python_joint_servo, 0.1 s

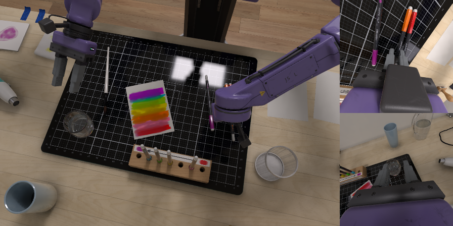R joints 161 40 13 127 -123 -46 -60, 579 -292 933, 84 -12 -53, -14 -99 0, 39. L joints 108 26 60 84 -31 -104 -77, 505 146 786, -26 12 -96, -34 92 20, 16. Torso joints 601. Base. Camera 791 46 1499, -33 -10 -94, -24 97 -2
right.servo_j([2.814, 0.702, 0.228, 2.209, -2.139, -0.806, -1.053])
right.gripper.move(0.039)
left.servo_j([1.884, 0.455, 1.046, 1.466, -0.541, -1.807, -1.348])
left.gripper.move(0.016)
torso.move(0.601)
base.move(0.000, 0.000, 0.000)

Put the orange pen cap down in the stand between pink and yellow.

right.servo_j([2.813, 0.704, 0.227, 2.208, -2.140, -0.804, -1.054])
left.servo_j([1.843, 0.591, 1.125, 1.557, -0.639, -1.679, -1.434])
